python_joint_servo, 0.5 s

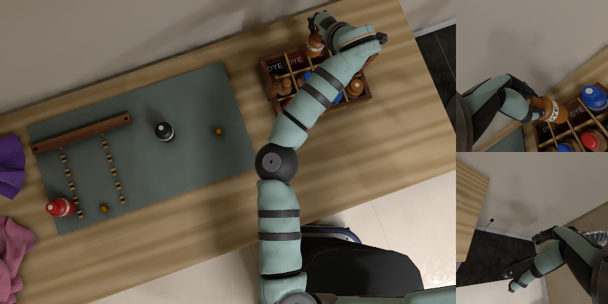R joints 126 121 -97 131 -124 89 -152, 419 -406 1052, 0 0 -100, 96 -30 0, 81, tips 13 -10 103, 18 89 104, 3 90 105. L joints 97 29 -52 51 75 -107 97, 726 136 993, 0 1 -100, -89 -47 -1, 20, tips 14 -23 104, 18 -55 105, 3 -55 105. Torso joints 182. Base. Camera 315 356 1978, 12 0 -99, 1 -100 0
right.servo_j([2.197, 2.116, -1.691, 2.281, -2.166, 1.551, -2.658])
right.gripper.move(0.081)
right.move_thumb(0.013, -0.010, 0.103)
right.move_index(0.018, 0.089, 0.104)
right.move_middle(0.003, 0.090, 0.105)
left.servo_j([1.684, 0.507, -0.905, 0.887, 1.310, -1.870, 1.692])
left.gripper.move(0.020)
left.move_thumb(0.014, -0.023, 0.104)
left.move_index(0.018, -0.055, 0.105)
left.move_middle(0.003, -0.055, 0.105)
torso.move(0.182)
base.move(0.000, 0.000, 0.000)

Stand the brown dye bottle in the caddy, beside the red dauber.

left.servo_j([1.684, 0.416, -0.928, 0.798, 1.241, -1.772, 1.661])
left.gripper.move(0.005)
left.move_thumb(0.013, -0.032, 0.102)
left.move_index(0.018, -0.049, 0.104)
left.move_middle(0.003, -0.053, 0.104)
